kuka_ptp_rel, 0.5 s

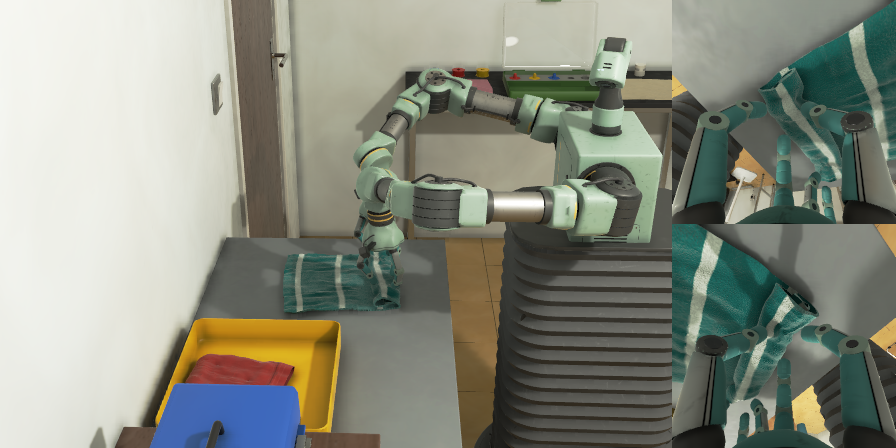R joints 104 18 -118 87 -94 84 32, 518 -92 862, -9 -1 -100, -99 -8 9, 45, tips 0 -30 147, 26 15 146, -27 15 146. L joints 99 20 -108 91 -104 91 45, 500 70 864, -9 -1 -100, 99 9 -9, 45, tips 0 30 146, 27 -15 146, -27 -15 146. Torso joints 300. Base. Camera 445 1838 1891, 9 -89 -45, -100 -8 -2

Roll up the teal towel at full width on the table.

R: PTP_REL {A1 3.04, A2 4.12, A3 -2.44, A4 16.75, A5 -13.68, A6 -9.96, A7 21.33}
L: PTP_REL {A1 1.75, A2 2.17, A3 -1.84, A4 15.41, A5 -14.18, A6 -4.28, A7 18.54}
L: GRIP(45.0)
